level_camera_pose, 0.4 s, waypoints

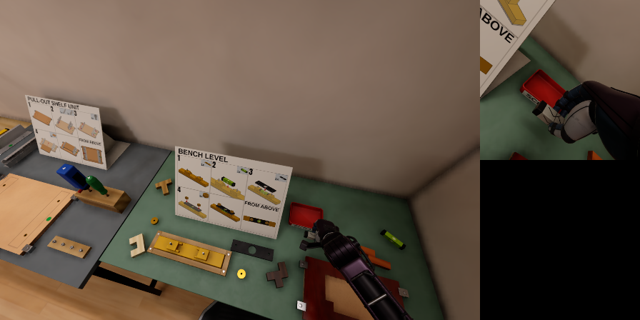R 255 665 221, 0 100 0, 30 0 95, 13, tips 12 27 104, 20 52 105, 5 53 105, -8 35 48, -18 35 44. Base. Camera 1586, 0 77 64, 100 0 0
R564666305500600500530500595013t500500500i500500500m500500500r500500500l500500500 B500500500

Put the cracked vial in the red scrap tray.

R564666305500600500530500595000t502518493i498491497m500492497 B506474495
